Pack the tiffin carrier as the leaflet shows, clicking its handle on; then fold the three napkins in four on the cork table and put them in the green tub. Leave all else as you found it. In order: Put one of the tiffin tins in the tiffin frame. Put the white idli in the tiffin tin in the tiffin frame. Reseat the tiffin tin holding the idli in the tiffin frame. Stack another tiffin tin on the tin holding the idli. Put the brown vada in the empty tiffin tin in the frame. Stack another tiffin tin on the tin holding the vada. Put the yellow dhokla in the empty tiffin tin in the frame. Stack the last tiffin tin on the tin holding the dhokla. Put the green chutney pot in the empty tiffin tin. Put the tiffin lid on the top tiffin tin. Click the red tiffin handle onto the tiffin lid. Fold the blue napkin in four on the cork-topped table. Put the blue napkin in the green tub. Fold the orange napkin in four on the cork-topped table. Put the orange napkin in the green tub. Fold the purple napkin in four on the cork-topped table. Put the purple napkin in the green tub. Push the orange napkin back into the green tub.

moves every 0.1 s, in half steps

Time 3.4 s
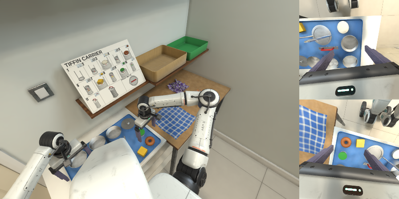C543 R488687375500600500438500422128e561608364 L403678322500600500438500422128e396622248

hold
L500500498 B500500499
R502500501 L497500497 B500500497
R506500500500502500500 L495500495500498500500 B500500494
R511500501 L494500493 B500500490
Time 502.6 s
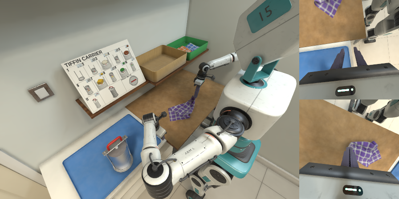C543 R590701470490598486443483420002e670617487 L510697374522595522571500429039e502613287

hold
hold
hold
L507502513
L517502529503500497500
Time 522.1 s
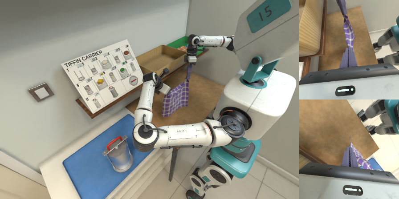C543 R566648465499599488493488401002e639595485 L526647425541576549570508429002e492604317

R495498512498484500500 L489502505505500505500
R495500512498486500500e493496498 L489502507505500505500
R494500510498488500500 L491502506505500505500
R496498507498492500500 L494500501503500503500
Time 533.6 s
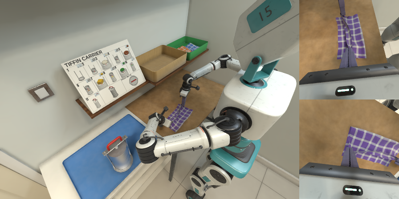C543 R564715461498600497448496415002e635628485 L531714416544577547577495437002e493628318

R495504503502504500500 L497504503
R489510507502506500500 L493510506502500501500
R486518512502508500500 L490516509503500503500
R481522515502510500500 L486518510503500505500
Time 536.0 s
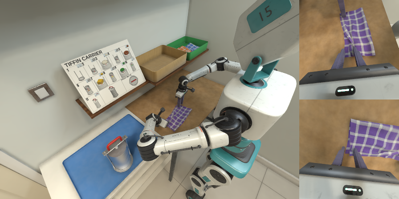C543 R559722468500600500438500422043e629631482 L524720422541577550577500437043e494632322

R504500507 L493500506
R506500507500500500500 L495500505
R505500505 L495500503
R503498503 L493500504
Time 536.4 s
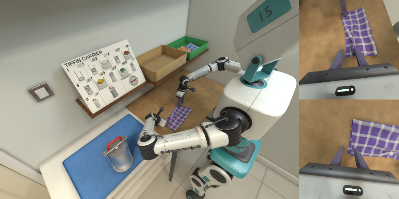C543 R560722469500600500438500422043e631631483 L522720423541577550577500437043e494633323

R500488502 L490490500
R500476502 L487478497
R500468500 L484466494
R502464500 L484460494
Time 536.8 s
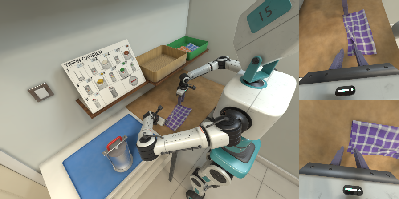C543 R561717469500600500438500422043e631629483 L519715422540577550578500437043e493631321

R500458500 L486458495
R500456500 L488460495
R500466500 L489466497
R500476500 L491474498
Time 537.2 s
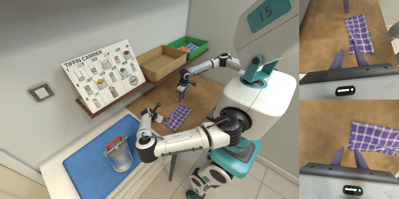C543 R561708469500600500438500422043e633625485 L516706421540577550578500437043e493627318

R500488500 L496486499
hold
hold
R498506500 L508504498502500501494
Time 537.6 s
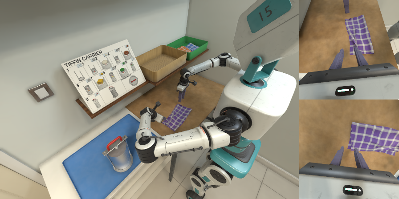C543 R560707469500600500438500422043e633624485 L516705421540577550577500437043e493626318

R496512499 L519508493503500503500
R493518498 L532510488504500507500
R493524498 L540512486506500509495e500490485
R493528498 L548514484508500508500
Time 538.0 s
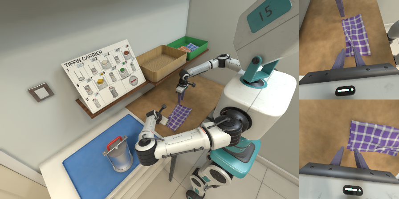C543 R559712469500600500438500422043e631626484 L524708418536577553577507437033e493625315

R491530498 L548516484508500508495
R491530498 L546522484506500507500
R496530499 L540530488503500505495
R500528500 L529536493503502503500
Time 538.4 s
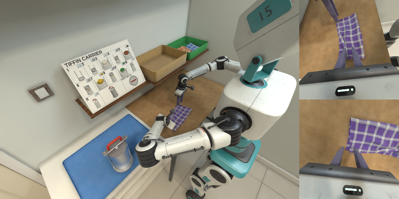C543 R558719469500600500438500422043e629629482 L533713415532576556577514437023e493626314

R500524500 L516540496502502501495
R500518500 L505532497500500500500
R500512500 L501522498500500500495
L500510500500500500500
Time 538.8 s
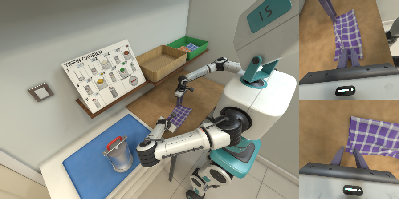C543 R558722469500600500438500422043e628631482 L535720415533576557576514437013e494630315

L500504500500500500496
hold
L498500500500500500497
hold
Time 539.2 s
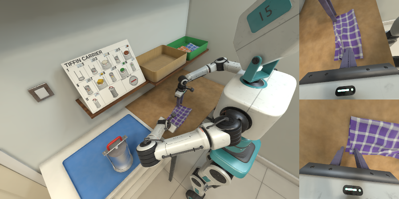C543 R558722469500600500438500422043e628631482 L534720415533576557576514437000e494630315

hold
R500500502 L499496502
R503500505 L493492506
R506500507 L486494512
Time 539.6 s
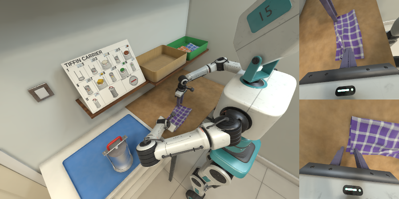C543 R558722469500600500438500422043e629631482 L533719416533576557576514437000e494629315

R508500508 L481500515e496492516
R511500510 L478502518
R511500512 L476500520
R511500512 L478500520
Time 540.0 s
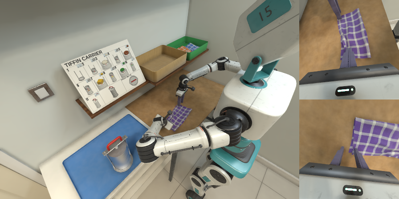C543 R561722472500600500438500422043e631631483 L529719420533576557576514437000e493629319

R511500512 L476504520
R511500512 L474504521
R511500510 L476504520
R511500510 L476502520
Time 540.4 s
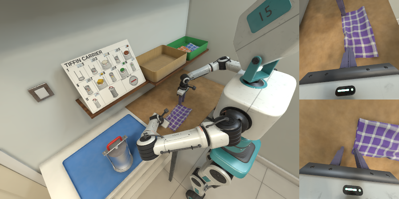C543 R563722474500600500438500422043e634631484 L523720425533576557576514437000e493631322

R513500511 L476502520
R513498511 L476502520
R511496512 L478500518
R510490508 L480496517
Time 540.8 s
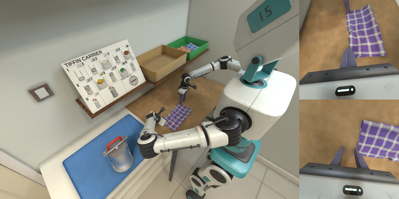C543 R566721476500600500438500422043e636630484 L518720429533576557576514437000e494632325

R509482504 L481488515
R509474496 L486476512
R509468485 L491462506
R510462481 L495454503
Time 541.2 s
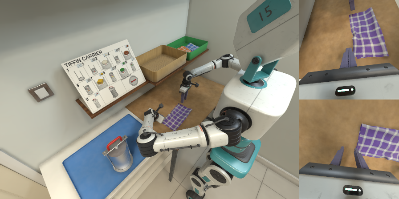C543 R568715475500600500438500422043e639628486 L516713431533576557576514437000e493631325

R507460480 L498456500
R505474486 L500474500
L500492500
hold
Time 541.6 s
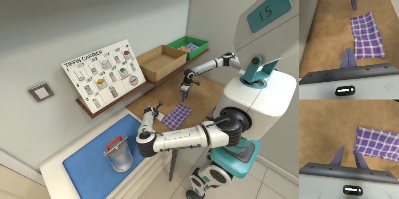C543 R569711473500600500438500422043e641625486 L515709431532576557576514437000e492628324

hold
hold
R499500494500504500500 L499498496498500500500
R498498490500512500500 L499498494
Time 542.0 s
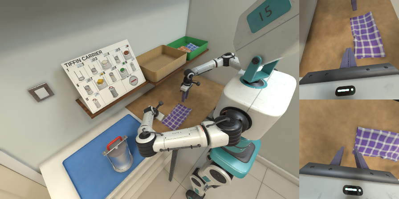C543 R568711472500600500436500423043e640625486 L515708431532576556576514437000e492627324

R497496486500520500500 L499496488498500499500
R494496483500526500500 L498496484496500499507
R493494481500530500500e489496499 L498494484496502501500
R493494479500532500500e489496499 L498494482496502501500
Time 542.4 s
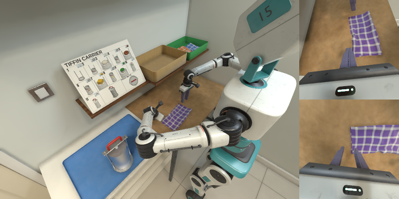C543 R567709468500600500421500439043e639625486 L515707428533578554576512436003e492626322

R494494477500532500500e487500497 L497494480496502499500
R495496479500532500500e487498497 L497494480496502499504
R493494479500532500500e489502497 L498494482496500501500
R493494479500530500500e489504497 L498496482496500501503
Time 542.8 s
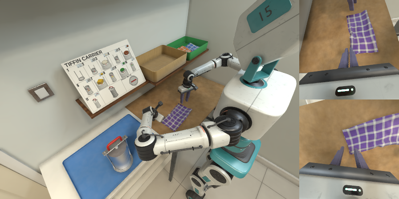C543 R566708463500600500408500460043e636625485 L514706423533579551576511436008e492624319

R495496479500530500500 L498494482496502499500
R495494479500532500500 L498494482496502499500
R493494479498532500500 L497494480496502501500
R493494479498532500500 L497496480494500501503e500486490
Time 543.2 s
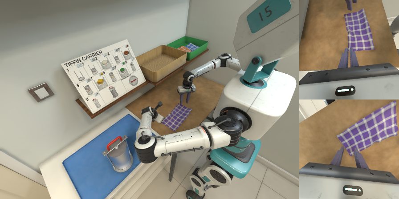C543 R564707458500600500401500483043e634626485 L514705419533581548575508434011e492623316

R495494479500532500500 L498494482494500500500e499486496
R493496479500532500500 L498494482496502499500
R491496480500532500500 L497494480496502501500
R491496480500532500500 L496494483496502501500
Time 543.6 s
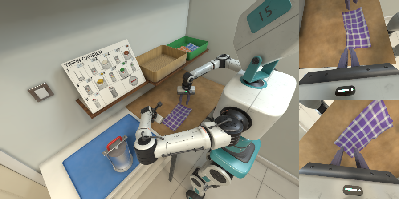C543 R562706454500600500400500509043e631626484 L513703415533583545574506433011e492620314

R489498480500532500500 L498494482496502499500
R484500479500532500503 L498494482496500499504
R484500479500532500500 L497494480496500501500
R485500481500530500500 L497494480496502501505
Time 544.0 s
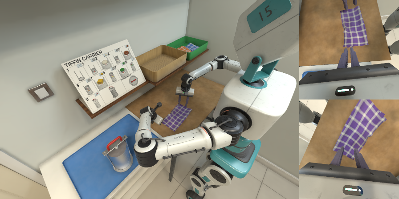C543 R559706449500600500406500533043e627628482 L512702410534584542574504433011e493619312

R485500483500530500500 L498494482496502499500
R485500481500532500503 L498494482496500499507
R484500479500532502500 L498496482496500501500
R483500482500532502500 L497496480496502501500
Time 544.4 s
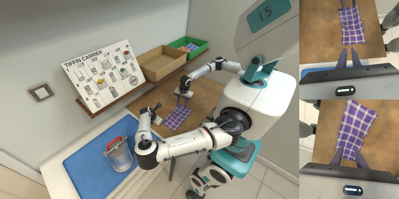C543 R556706445500600500416500555046e622629480 L512701406534585540573502432018e493618309

R484500484500532500500 L499496480496502499500
R485500483500530500500 L498496482496502499500
R491500488500518500500
L500498498498500500500
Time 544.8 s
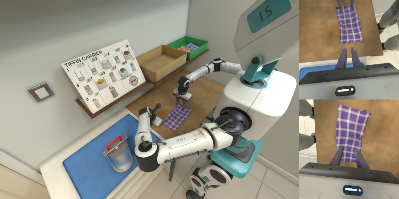C543 R553706442500600500428500569046e619630478 L511700403535586537573501431018e494617307

hold
hold
R494500491500514500500 L500500492498500500503
R487500483500528500500 L498498484498500500504
